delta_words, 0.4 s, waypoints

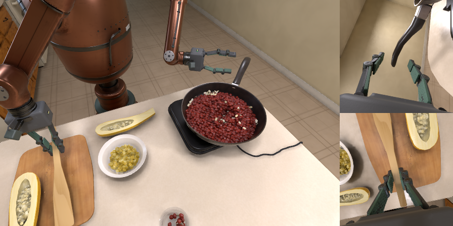R -406 550 321, 4 99 -11, -93 0 -37, 18. L 268 478 723, 98 0 -21, 1 100 1, 76. Camera 1548, -1 75 66, 100 1 0

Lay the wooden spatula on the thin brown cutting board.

R left 5 down 45 away 13 tipaway 6 tipleft 2 close 18 L right 0
